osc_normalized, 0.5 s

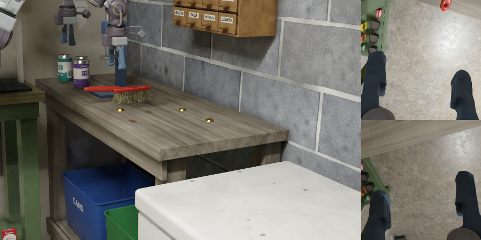R 407 -289 204, 0 0 -100, 0 -100 0, 72. L 366 42 242, 0 0 -100, 0 -100 0, 72. Base. Camera -346 -1922 494, 50 82 -25, 86 -52 3

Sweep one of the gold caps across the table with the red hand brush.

[0.000, 0.000, 0.000, 0.000, 0.000, 0.000, -1.00, 0.000, 0.000, 0.000, 0.000, 0.000, 0.000, -1.00, 0.161, -0.083, -0.088]
